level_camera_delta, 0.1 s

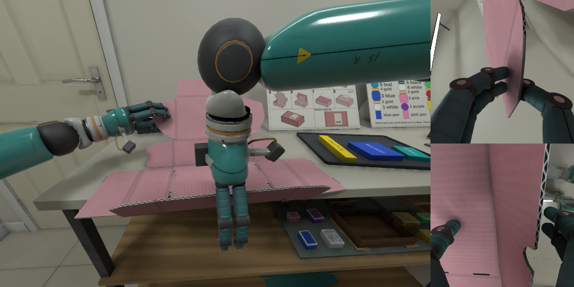R 17 222 207, 0 100 9, 13 9 -99, 108, tips 0 -64 144, 12 61 147, -12 61 147. L -146 105 435, 81 -9 58, -34 73 59, 0, tips 0 16 144, 12 2 144, -12 1 146. Base. Head 0 25. Camera 1052, 0 42 91, 100 0 0

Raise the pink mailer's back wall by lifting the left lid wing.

R501510500494499498497t500504502i500500500m500500500 L500501501500500500500t500478489i500514492m500513493 B500500500
